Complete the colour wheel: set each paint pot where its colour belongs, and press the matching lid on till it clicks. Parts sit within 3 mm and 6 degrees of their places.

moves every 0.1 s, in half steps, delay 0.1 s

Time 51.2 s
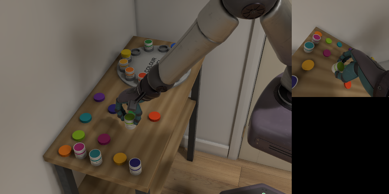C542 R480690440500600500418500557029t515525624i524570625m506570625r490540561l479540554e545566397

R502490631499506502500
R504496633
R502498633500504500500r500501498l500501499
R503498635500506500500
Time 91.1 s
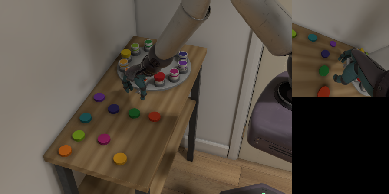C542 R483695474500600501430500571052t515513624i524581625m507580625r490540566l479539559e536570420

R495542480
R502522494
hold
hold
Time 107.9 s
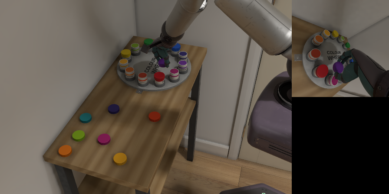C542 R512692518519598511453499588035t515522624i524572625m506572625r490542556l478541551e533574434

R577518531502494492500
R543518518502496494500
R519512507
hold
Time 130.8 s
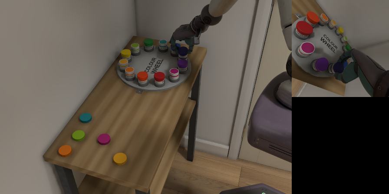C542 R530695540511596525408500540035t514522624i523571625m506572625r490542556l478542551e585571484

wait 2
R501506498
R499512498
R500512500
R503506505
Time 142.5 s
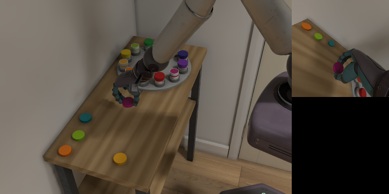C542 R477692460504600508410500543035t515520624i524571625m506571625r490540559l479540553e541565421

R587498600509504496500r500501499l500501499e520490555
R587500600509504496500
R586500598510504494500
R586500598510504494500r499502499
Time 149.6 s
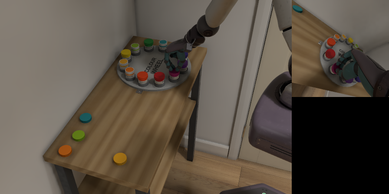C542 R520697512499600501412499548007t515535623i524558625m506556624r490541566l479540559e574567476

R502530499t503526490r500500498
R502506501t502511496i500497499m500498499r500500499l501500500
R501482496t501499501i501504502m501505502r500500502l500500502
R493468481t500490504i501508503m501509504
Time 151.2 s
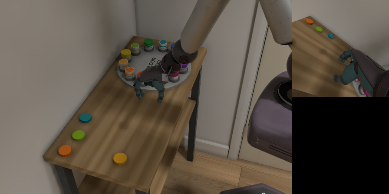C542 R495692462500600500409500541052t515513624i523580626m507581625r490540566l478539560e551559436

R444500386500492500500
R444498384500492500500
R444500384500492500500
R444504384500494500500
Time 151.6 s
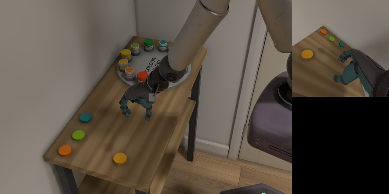C542 R484692441500600500407500537052t515513624i523580626m507581625r490540566l478539560e546561418

R445512388500494500500
R449532395499494502500
R456550410
R472558441
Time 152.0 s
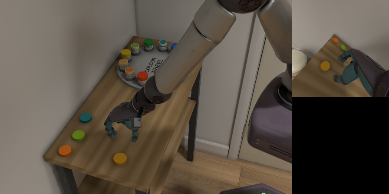C542 R474696420500600500406500533052t515513624i523580626m507581625r490540566l478539560e543567399

R487552470500498500500
R498532491
hold
R502502499
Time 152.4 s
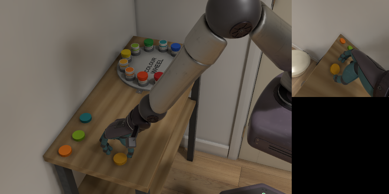C542 R471704415500600500405500532052t515513624i523580626m507581625r490540566l478539560e538575391

hold
hold
R502516501
R504532501t500507500i500494500m500494500e482528489
R504536501t500503500i500499500m500499500
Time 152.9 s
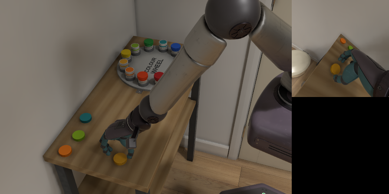C542 R471705414500600500405500532052t515513624i523580626m507581625r490540566l478539560e537576391

R504528501t501508500i500496500m500497500r500500499l501501499
R502516501t500504500i500495500m500495500r499500500l501500500
Rm500495500
Rt500503500i500495500m500495500
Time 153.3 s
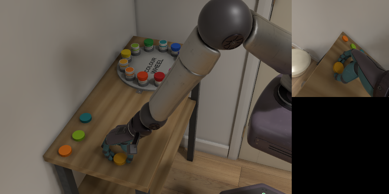C542 R471710414500600500405500532043t515519624i523577626m507577625r490540566l479539559e534580390

Rt499500500i500499500m500499500
Rt500507499i500496499m500497499r500500499l500500499
R506498502t501514497i500494498m499494498r500500497l500500497
R505476503t501517496i499492498m499492497l501500497
R503446511i499494499r500500497
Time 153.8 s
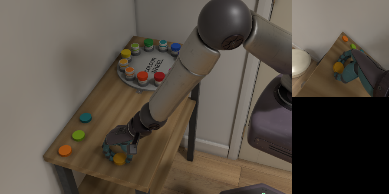C542 R471710414500600500405500532036t515521624i524572625m506573625r490540565l479539559e534581390

R502418532502500501500t501516497i499493499m500491498r500500497l501501497
R501410556504500499500
R500426585505500497500r500500497l500500498
R499448605507500498500r500501497l500500498
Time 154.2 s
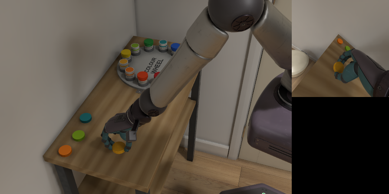C542 R471701418500600501405500532035t515523624i524572625m506573625r490540562l479539555e540571395

R497470619507500498500
R498486624509500498500
R499494626509500498500r500501498l500501498
R500498624509500498500
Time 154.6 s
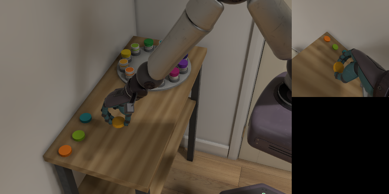C542 R470692437502600505405500532035t515523624i524572625m506573625r490541559l479540553e540566410

R500498624509500498500
R500500624509500498500r500501499l500501499
R500498624509500498500
R500498624507500498500
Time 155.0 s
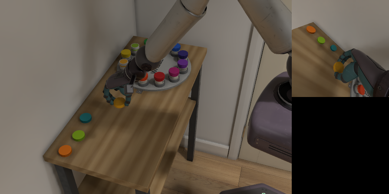C542 R470692460503599510405500532035t515523624i524572625m506573625r490541557l478541551e539567427

R499498626507500498500
R499498626509502498500
R500500624509500498500
R500498624509500498500
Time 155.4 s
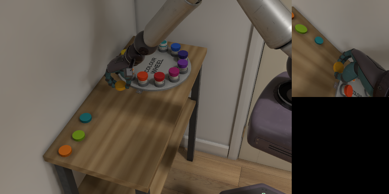C542 R469692483505599515405500532035t515523624i524572625m506573625r490542556l478541551e540570444

R501498627509500498500
R499498626509500498500
R498500624509500498500
R499504620509500498500
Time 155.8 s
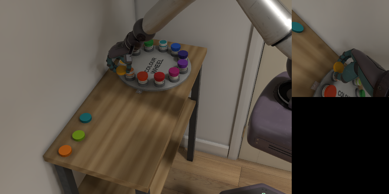C542 R469692509507597521405500532035t515523624i524572625m506573625r490542556l478541551e543576459

R501512598507500498500
R502518571
R500516537504500499500
R500510515
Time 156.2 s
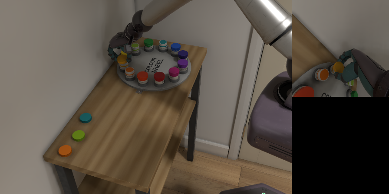C542 R468694527509596525405500532035t515523624i524572625m506573625r490542556l478541551e545584472

R501504502
hold
hold
R502506499
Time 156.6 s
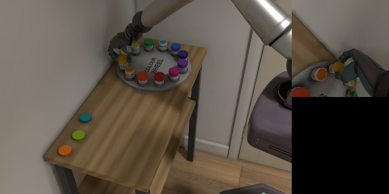C542 R468696530509596526405500532035t515523624i524572625m506573625r490542556l478541551e545586472

R502512499
R504512501t500516496r500501499
R505506505
R506502510
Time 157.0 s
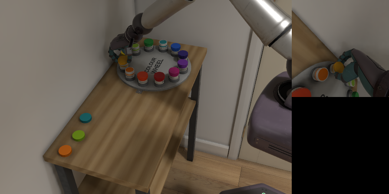C542 R468697530509596526405500532035t515523624i524572625m506573625r490543556l478541551e544587472

R506502510498500501500
R504504507484500506500
R504506507470500511500
R506508508461500512500
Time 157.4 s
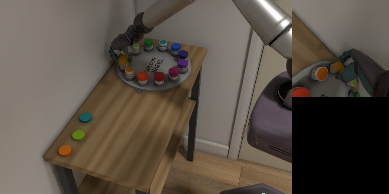C542 R469698531508597524405500532034t515523624i524572625m506573625r490543556l478541551e547588476

R505508505461500514500
R503504503472500511500
hold
hold
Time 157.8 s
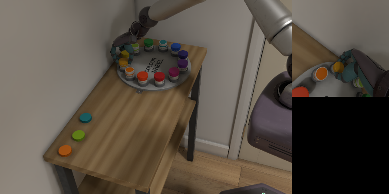C542 R469700531500600501405500532034t514523624i524572625m506573625r490543556l478541551e560597492

hold
Rt501512497i499495499m501493498
Rt500504500i500498500m500498500
R501500498t500499500i500501500m500501500
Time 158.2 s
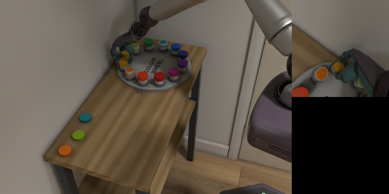C542 R469700531500600500405500532035t514523624i524572625m506573625r490543556l478541551e561598493

Rt500497500i500503500m499503500
Rt500497500i500504500m500504500
hold
Rt500498500i500501500m500501500r500499502l500499501
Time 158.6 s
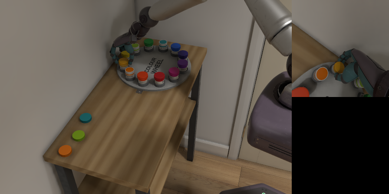C542 R469700531500600500405500532041t514519624i524575625m506576625r490543556l478541551e561598493

Rr500497503l501498505
Ri500501500r500498506l500499504
Rt501499500r500499504l500499503
R502494501l501499504
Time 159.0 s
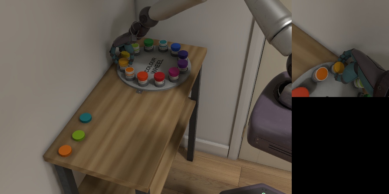C542 R469700531500600500405500532044t514518624i524576625m506577625r490540560l478540555e561598493

R502480501r500500502l501499504
R502466499l501500504
R502464499r500500502l500500502
R502476499t500506500i500495500m501494500r500500503
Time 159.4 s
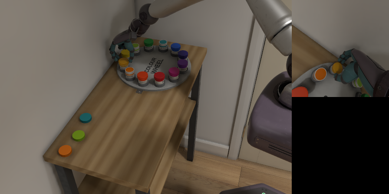C542 R469697531500600500405500532044t515517624i524577625m506577625r490541563l479539559e562596492

Rt500512500i500489500m501488500
Ri500489500m500488500
R500500500t500510500i500489500m500488500
Rt500508500i500493500m500495500
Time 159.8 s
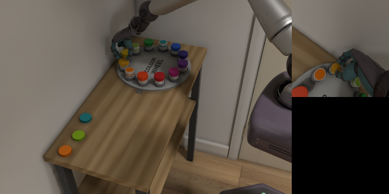C542 R469695531500600500405500532023t515528624i524566625m506565625r490540565l479539559e562595492

R502502501t500503500m500495500
R502502499t500503500i500496500
R502502499t500503499i499498500m500497499
Rt502519493i498491497m499491496r500500498l500501498
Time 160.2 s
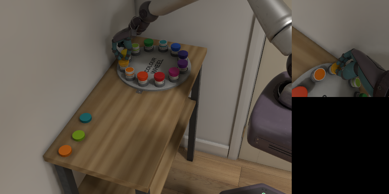C542 R469695531500600500405500532011t515533624i524560625m506559625r490540566l479539559e562595492

R501502498t500506498i499497499m500496498r499500500l501500500
R502502501t502516494i499492497m499492497r500500498l501501498
R502504501t499489504i501505502m500505503r500500502l500500501
R502504501t500501500i500499500m500500501r501500500l500500499
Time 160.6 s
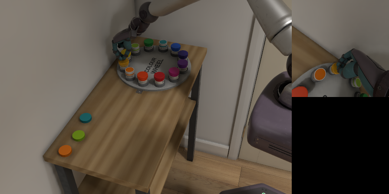C542 R469696531500600500405500532000t516545621i523555624m506552623r490540564l479539558e562595492

R501510498t499491503i501503501m501505502r500500502l500500501
R501518498l500500501
R502524499
R503532497i501503501m500503501
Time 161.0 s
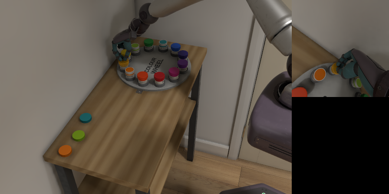C542 R469697532499600500405499532001t516539623i523555624m506556624r490540566l479539559e562596492

R503534497t499494502i501504502m500504501
hold
Rt499493503i501505502m500504502
R505534495t499493503i501506502
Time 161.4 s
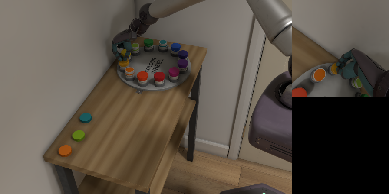C542 R468697532499600501405499533003t516539623i523555625m506558625r490540566l478539560e561597492

Rt499492503i501507502
R505530495t498489503i501509502m500504502
R505510495t498488502
R504488493t498487502i501509501m500505501
R498474475t498486502m501505501
R491466450500502500500t499491501m501503500
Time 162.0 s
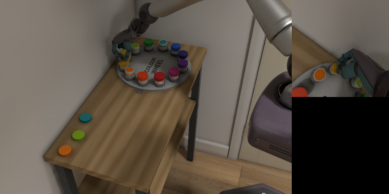C542 R469697532500600500405500532007t515537624i524560625m506559626r490540566l478539560e562596492

R480470414500512500500t501503499i500497499m500498499
R472484387500524500500t502500499i499501499m500504499
R466494373500534500500t501488499i499514500m500516500
R462496372500542500500t501484499i500517500m500518500e383444326
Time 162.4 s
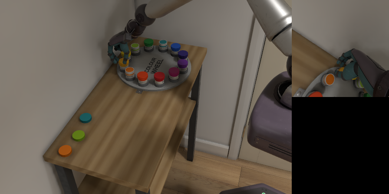C542 R465692518500600500408500538020t514528625i524564625m506563625r490540566l478539560e555586482

R457496375502544501500e386468308
R450496377502546501500t500495500e397492298
R443496379502546501500i500501500
R438496382501546498500
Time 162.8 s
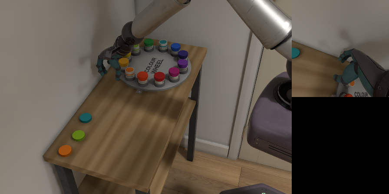C542 R458692495500600499421500561052t515513624i524581625m507580625r490540566l478539560e535578449

R432500384500546500500
R431508386500546500500
R433530395502542501500
R442550408502534499500
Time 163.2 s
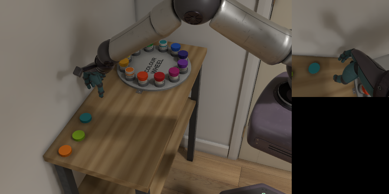C542 R446692475500600499442500582053t515513625i524581625m507581625r490540566l478539560e524586418

R463562438501522498500
R482556468500510500500
R496536491
hold
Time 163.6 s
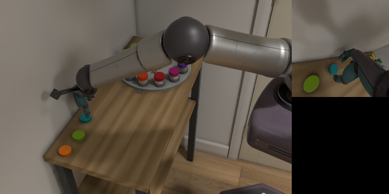C542 R437702462501600500456500590053t515513625i524581625m507581625r490540566l478539560e519601406

hold
hold
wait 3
R503496503
hold
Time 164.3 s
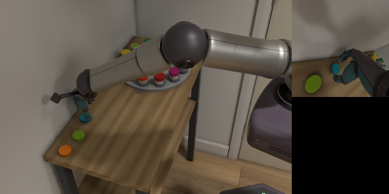C542 R437704461500600500456500590053t515513625i524581625m507581625r490540566l478539560e518602406

hold
hold
R502516501
R502532501t500507500i500494500m500494500
R504538501t500503500i500499500m500499500
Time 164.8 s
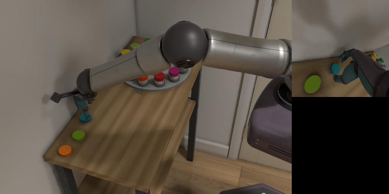C542 R437705462500600500456500590053t515513625i524581625m507581625r490540566l478539560e518602406

R502530501t501508499i499496500m500496499r500500498l501500499
R502516501t500505500i500495500m500495500r499500500l501500500
Rt500504500m500495500r499500500
Rt500503500i500495500m500496500r500500501
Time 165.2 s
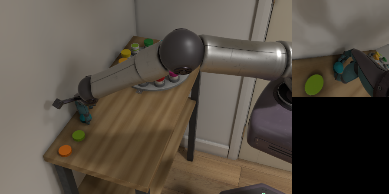C542 R437710462500600500456500590043t515519624i523577626m506577625r490540565l479539559e517607406

Ri500499500m500499500
Rt501509498i499496499m500496499r500500498l500500498
R504498499t501516497i499493499m500493498r500500497
R506476502t501517496i499492498l501500497
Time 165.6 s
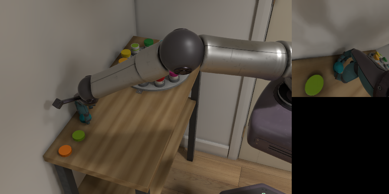C542 R437710462500600500456500590037t515522624i524573625m506573625r490540565l479539559e517607406

R509446506t501517496i499490498m500491497r500500497
R519418524501500498500r500500497l501501498
R533408546l500500498
R550424569503500495500r500500497l500500498
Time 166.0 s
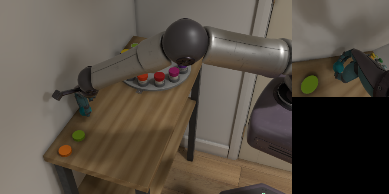C542 R439701464501600500456500590035t515523624i524573625m507572625r490540562l479540556e518601407

R562446587503500495500t501511498i499493499m499494499l500500498
R569472597504500493500r500501497l500501498
R572486602504500493500l500501498
R574494603504500493500r500501498l500501498
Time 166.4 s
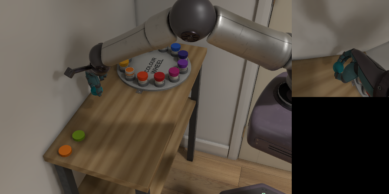C542 R450692480504600502456500590035t515522624i524573625m506572625r490541558l479540553e522590413

R574498603504500493500
R574498603504500493500
R574498603504500493500r500501499l500501499
R574498603504500493500
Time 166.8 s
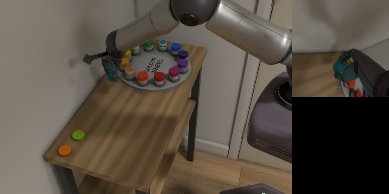C542 R463692499509599505456500590035t515522624i524573625m506572625r490541557l478541551e524586423

R574498603504500493500
R574498603504500493500r499501499
R574498603504500493500
R574498603503500495500
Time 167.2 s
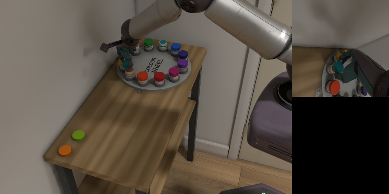C542 R476692518514599507456500590035t515522624i524573625m506572625r490542556l478542551e526584435

R572500602503500495500
R574500603504500493500
R574500603504500493500
R574498603504500493500
